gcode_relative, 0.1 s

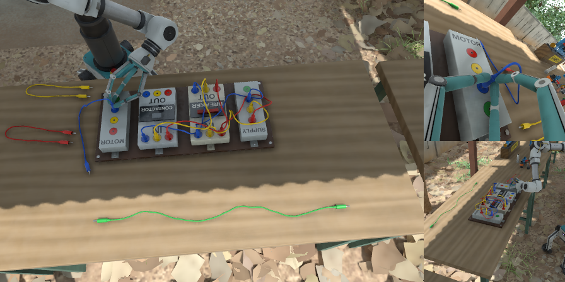R 627 -311 80, 3 -93 -35, -98 -10 19, 6, tips 0 -14 199, 7 4 198, -5 3 198. Base. Camera 1236 -495 876, -30 32 -90, 76 65 -2

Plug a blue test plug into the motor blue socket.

G91 G1 X0.0 Y-0.6 Z1.8 A0.0 B0.0 C0.0 S0.0
M100 (thumb) 0.0 -9.0 3.0
M100 (index) 5.6 6.8 3.8
M100 (middle) -2.8 5.1 1.9
